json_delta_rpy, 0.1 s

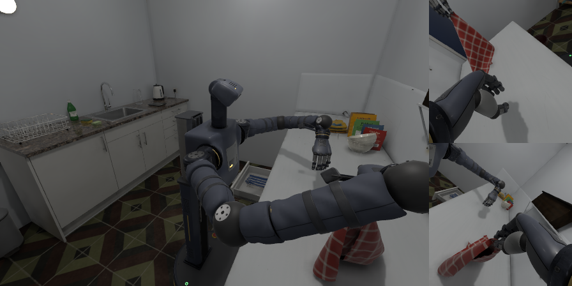R 560 -264 1203, 8 34 -94, -4 94 34, 0, tips 15 38 125, 22 52 126, 1 52 127, -12 47 121, -28 48 110. L 478 206 1023, 0 0 -100, -9 100 0, 29, tips 15 -25 124, 21 -68 125, 4 -68 125, -13 -69 122, -28 -70 109. Base. Camera 411 -760 1525, -41 81 -41, 89 45 -1

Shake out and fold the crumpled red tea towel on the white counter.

{}
